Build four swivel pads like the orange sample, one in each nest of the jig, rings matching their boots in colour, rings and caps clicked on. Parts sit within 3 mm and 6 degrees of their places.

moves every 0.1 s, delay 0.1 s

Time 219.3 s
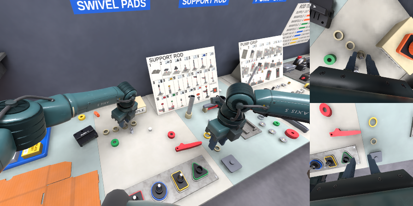C540 R553610322500600500592500539035e619547286 L462629364481597515561500579022e430553298

hold
hold
hold
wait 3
L500491500500501500500
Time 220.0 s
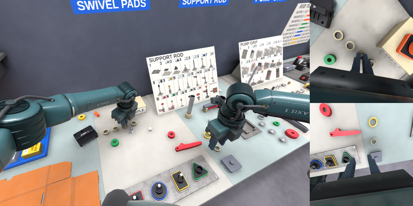C540 R553610322500600500592500539035e619547286 L462629364481597515561500579008e430553298

L501482499500503500500
L506473496500507500500
L514470491500512500500
L526479483500515500500
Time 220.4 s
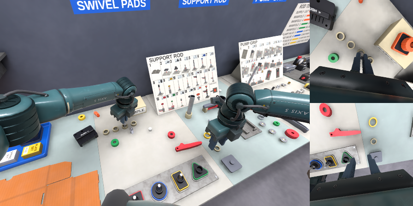C540 R553610322500600500592500539035e619547286 L463622363482597516565500576008e427549298

L536491477499516500500
L540498474499517501500
L541500474500518500500
L540500473500517500500
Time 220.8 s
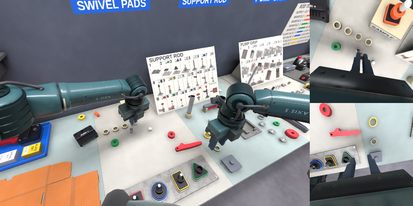C540 R553610322500600500592500539035e619547286 L480616352486597521584500555008e428544299

L540500473500517500500
L540500473500517500500
L541500473499517500500
L541499473499517500500
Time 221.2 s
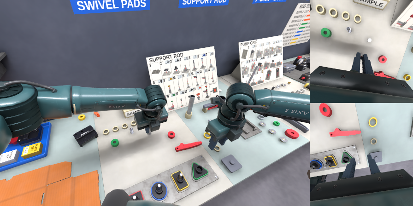C540 R553610322500600500592500539035e619547286 L497616339492597524595500531008e435544300

L541500473500517500500
L540500473500518500500
L540500472500517500500
L540499473500517500500
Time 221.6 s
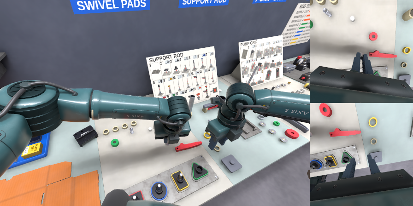C540 R553610322500600500592500539035e619547286 L515616327498597524600501504008e446544300

L540499473499517500500
L540500473499517499500
L538500475500516499500e526507495
L534498477501513502500e526528492
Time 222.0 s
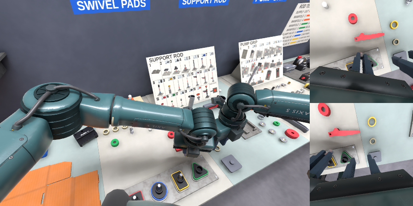C540 R554611322500600500592501539035e619547285 L529616317506597523598498483008e453545299

L527497482500508504500e523552486
L510499494e516539488
Le507514495
L503499499501502503500
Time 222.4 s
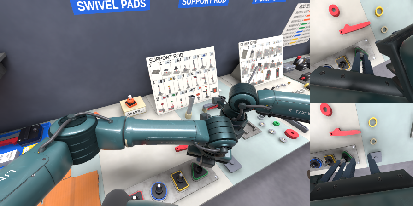C540 R554611322498600500592502540035e620547285 L538616311509597522596497472008e458561295

hold
L503500497e508501498
L502504494501502504500e509516492
L502504494e509516492
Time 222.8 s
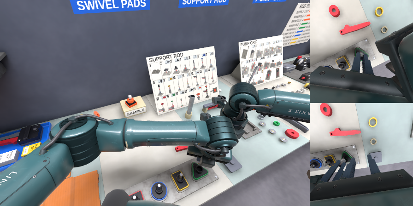C540 R554610322498600500592502540035e620547285 L538616310509597523596498472008e458562294

L502502496e508505496
Le507499499
hold
hold
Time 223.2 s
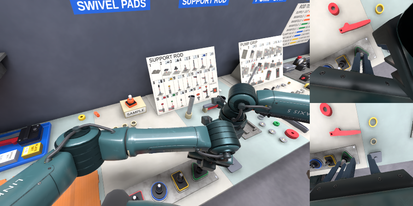C540 R554611322498600500592502540035e619547285 L539617309508597523596499471008e459567292

L501497498
L501495496499501503500
hold
L502497499
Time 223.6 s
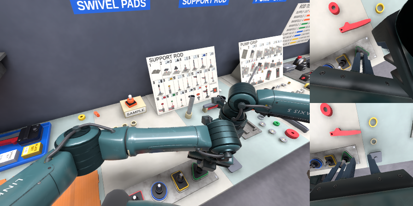C540 R554610322498600500592502540035e619547285 L538616308507597522596500471008e460567293

hold
hold
L504497502501509501500
L506497504502516501500
L507496504502519501500
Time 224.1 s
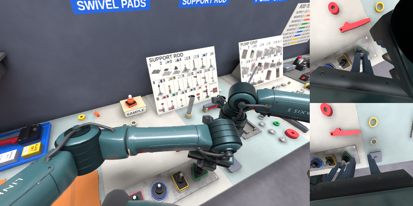C540 R554610322498600499592502540035e620547285 L539616309509597522593500464008e458566293

L508496503501518502500
L507496501501512502500
hold
hold
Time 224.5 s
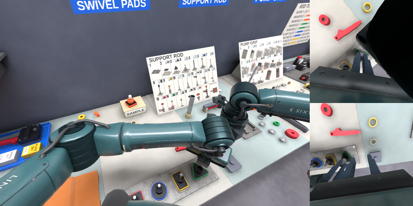C540 R554610322497600499591503540035e620546284 L540616310515597521585499447008e456565294

L503502493500502505500
L502508489499502506500
L502511491
L501511497
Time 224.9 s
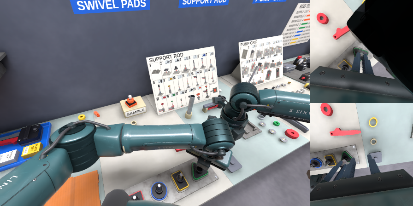C540 R553610322497600500591503540035e619547285 L540618307513597521584500445008e459566293

L500510501
L499510501
L499513501
L499516501
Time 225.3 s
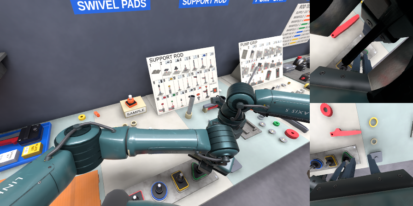C540 R553610322499600500592501539035e619547286 L541620307511597522583503445008e459566293

hold
hold
hold
L498508501
L498502501e500503499
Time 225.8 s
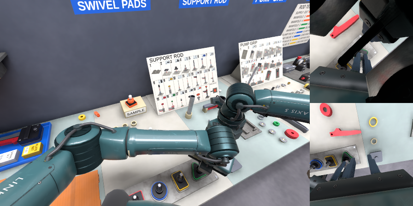C540 R553610322500600500592501539035e619547287 L541621308511597522583503445008e460566293

L498495501
L499488501
L499484501
L500485502
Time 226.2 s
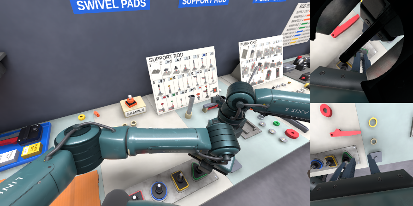C540 R553610322499600499592501539035e619547286 L540618307510597521583503445008e459565293

L502491506
L504497509e505500499
L502499508e504503498
Le503500499
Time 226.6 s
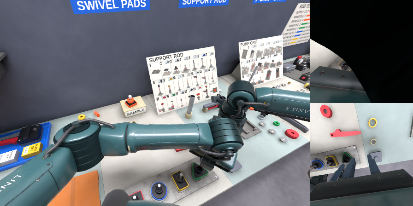C540 R554610323498600498592502538035e619547286 L541615308511597522583503445008e460565293

hold
L500499504
L500500504
L496505502497498500500
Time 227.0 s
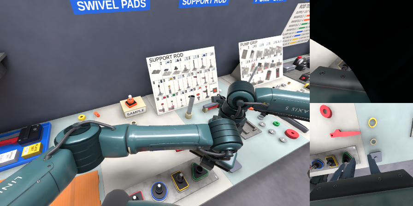C540 R554610323498600498593503538035e619547286 L541616308511597522583503445008e460565293

L492510501496497499500
L493513502
L496513503497498500500
L498512502
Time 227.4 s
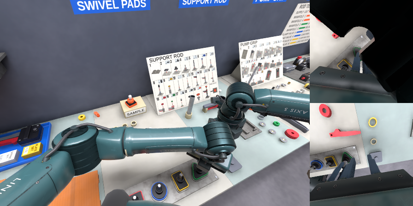C540 R553611322499600499592501538035e619547286 L539620308512597520584501446008e458568293

L498511502
L498510502
L499509502
L499506501
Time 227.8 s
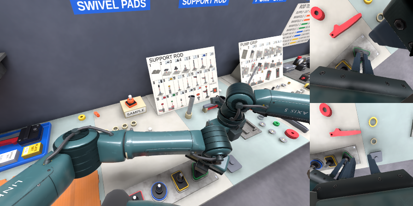C540 R553611322500600499592501539035e619547286 L539624308512598519585500447008e458569292

hold
hold
L499501501500500500512
hold
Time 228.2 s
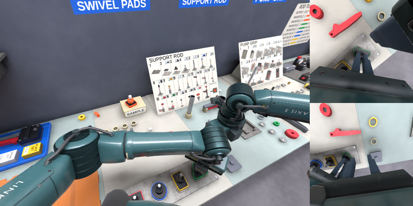C540 R553611322500600500592500539035e619547286 L539625308512598519585500447012e458569292

L500501501
hold
L500498500
L500491500
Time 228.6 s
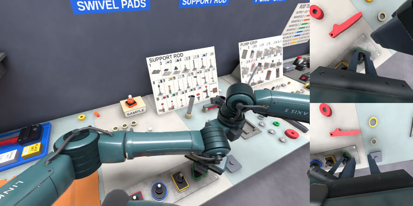C540 R553611322500600500592500539035e619547286 L539624309512598519585500447020e458569292

L497483502500499500500
L485479508501496500500
L471477516502494499500e473493508
L459480524502492498500e460497507
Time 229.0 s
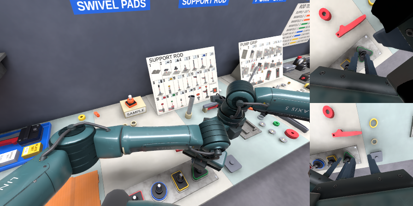C540 R553610322499600499592501538035e619547286 L532617312510597521587502451020e452565295

L453495523501491498532
L452501525502491499500
L452502525501492500500
L453502524501491500500
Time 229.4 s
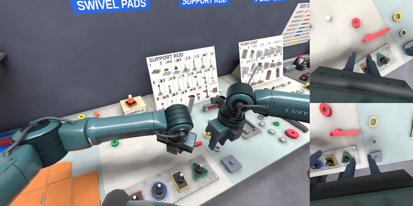C540 R553610322500600500592500539035e619547286 L512615323508597524593501463040e433565295

L453502524502491500500
L452502524502491500500e466501492
L452502525501491500500e467501490
L453502524501492500500e470499490
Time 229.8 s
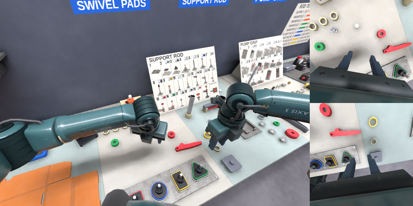C540 R553610322500600500592500539035e619547286 L491616334505596527597501476052e418565292

L452502524502492500500
L452502524502491500500
L452502525501491500500
L452502525501491500500
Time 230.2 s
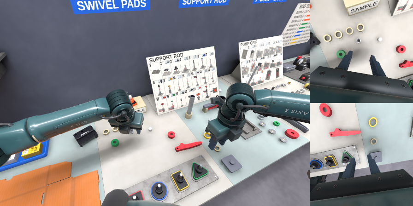C540 R553610322500600500592500539035e619547286 L470617345502596529599501489052e406564288

L452501524502491500500
L453501524502491500500
L453502524502492500500
L452502524502492500500
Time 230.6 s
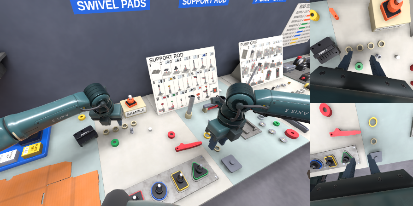C540 R553610322500600500592500539035e619547286 L451618355499595531600501501052e400562285

L452501524501491500500
L452502524501491500500
L453503524502491500500
L453506523502491500500
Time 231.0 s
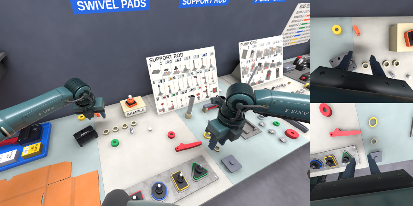C540 R553610322500600500592500539035e619547286 L427619368494594533599501516052e396561283

L454508523502491500500
L456510522502492500500
L460511520502493500500
L471509515501495501500
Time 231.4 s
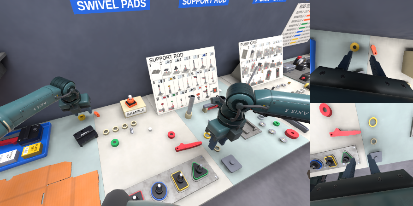C540 R553610322500600500592500539035e619547286 L409623377491594534596500527052e399561285

L484505509
L494501504
L498500501
hold
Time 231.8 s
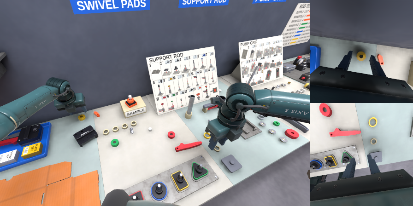C540 R553610322500600500592500539035e619547286 L403625380489593534595500530052e403561287

hold
hold
hold
L502512500500499499500
L504522500
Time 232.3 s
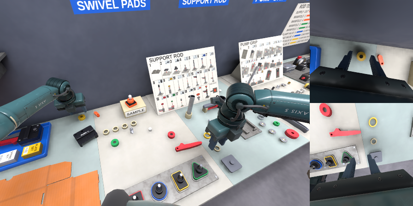C540 R553610322500600500592500539035e619547286 L403625380489593535595500530052e403561288

L503522500
L501515500
L500508500
hold
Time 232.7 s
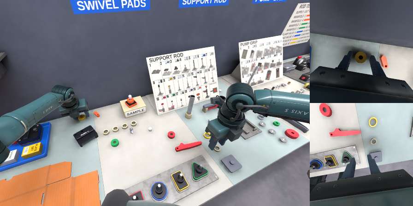C540 R553610322500600500592500539035e619547286 L404634380489593534595500531052e408565288

hold
L500500500500500500470
hold
hold
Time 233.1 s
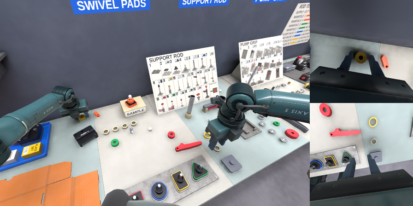C540 R553610322500600500592500539035e619547286 L404634380489593534595500531043e408565288

hold
hold
hold
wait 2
L502489499500501500500
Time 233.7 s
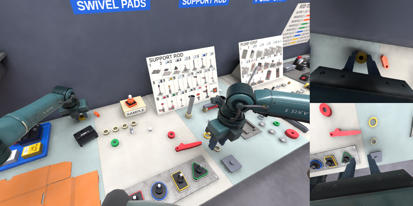C540 R553610322500600500592500539035e619547286 L404634380489593534595500531032e408565288

L507479496500503500500
L517472489500506500500
L528470482500508500500e474495486
L536474477499509500500
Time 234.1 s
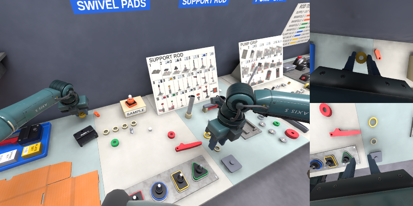C540 R553610322500600500592500539035e619547286 L410624377491593535597500525032e401562286

L541482474499509500500
L543490473500509500500
L544497472500509500500
L545500471499509500500
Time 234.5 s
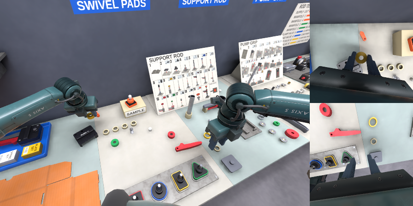C540 R553610322500600500592500539035e619547286 L427617365496593536599500511032e393561280

L545500472499509500500
L545499472500510499500
L545500471500510499500
L545500472500509500500
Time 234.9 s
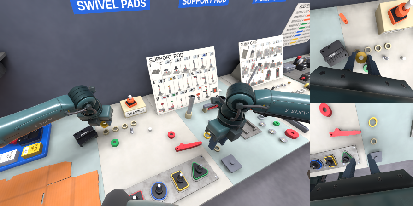C540 R553610322500600500592500539035e619547286 L447617352501593536600500497032e393562279

L545500472499509500500
L545500472499509500500
L544499472500509500500
L544499472500509500500
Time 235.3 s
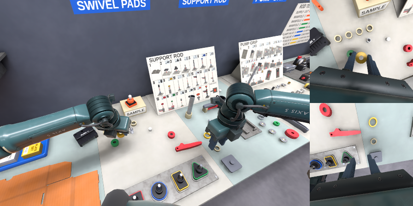C540 R553610322500600500592500539035e619547286 L467617339506593535598500483032e397564282

L545500472500509500500
L545499472500510500500
L544499471499510500500e526509510
L544499472500509500500
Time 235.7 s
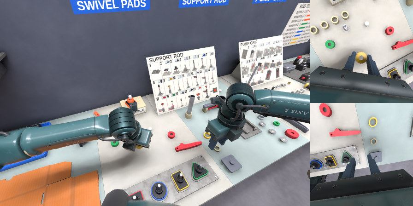C540 R553610322500600500592500539035e619547286 L489616324512593534594500467032e410567288

L545499472500509499500
L545499471500509500500
L544500471500509500500
L542500473500509500500
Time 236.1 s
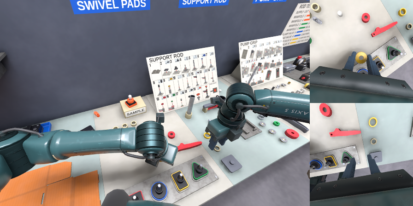C540 R553610322500600500592500539035e619547286 L509616311516593532589500454032e425569292

L538500475499508500500
L528499482499505499500
L517499489500503499500e516504500
L508500495
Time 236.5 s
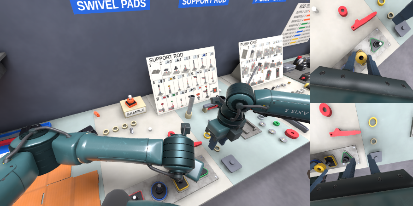C540 R553610322500600500592500539035e619547286 L521616303519593530585500447032e435570294

hold
hold
hold
L497506496
L494512492500500501500
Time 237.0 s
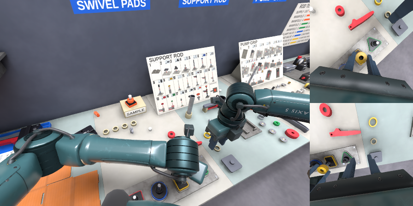C540 R553610322500600500592500539035e619547286 L522615302520593530584500446032e437571294

L496516495
L499517498
L500514500
L499511500
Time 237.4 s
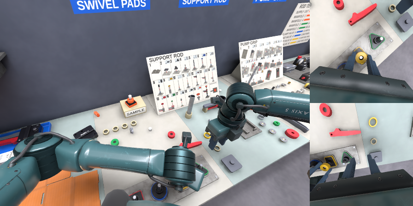C540 R553610322500600500592500539035e619547286 L520622300519593530584500446032e435573292

L500509500
L500509500
L500510501
L500509501
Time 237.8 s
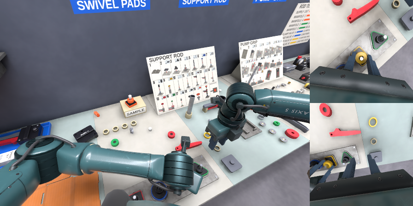C540 R553610322500600500592500539035e619547286 L520627300519593530584500446032e435575291

L500512501499500501500
L500515502e502508496
L500515502
hold
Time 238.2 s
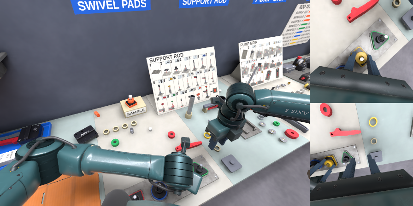C540 R553610322500600500592500539035e619547287 L521627301519593530584500446032e436576292

hold
hold
L499510501499499501500
L499505500
L499501500
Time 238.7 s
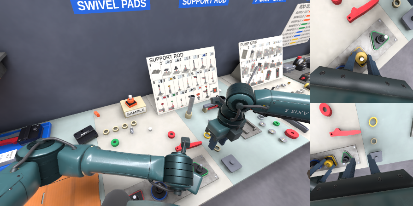C540 R553610322500600500592500539035e619547286 L521627300519593530584500446032e435576291

L499497500500500500500
L499496500
hold
hold
